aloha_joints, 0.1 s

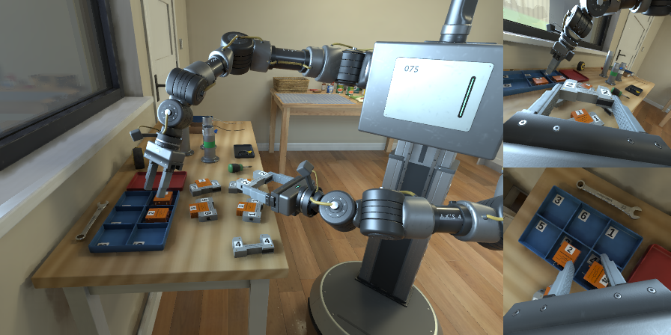R joints 102 46 -124 68 -46 6 -63, 691 -491 63, 42 -1 -91, 0 -100 1, 50. L joints 53 -2 -63 67 -31 16 -139, 541 -248 114, 0 -100 -6, -100 0 -1, 89. Torso joints 719. Camera 1023 124 445, -69 -58 -43, -65 76 3
[0.933, -0.040, -1.100, 1.161, -0.538, 0.281, -2.418, 0.81, 1.774, 0.805, -2.172, 1.191, -0.801, 0.100, -1.099, 0.45, 0.719]

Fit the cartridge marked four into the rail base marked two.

[0.933, -0.040, -1.100, 1.162, -0.538, 0.281, -2.418, 0.72, 1.788, 0.846, -2.199, 1.189, -0.755, 0.198, -1.285, 0.45, 0.719]
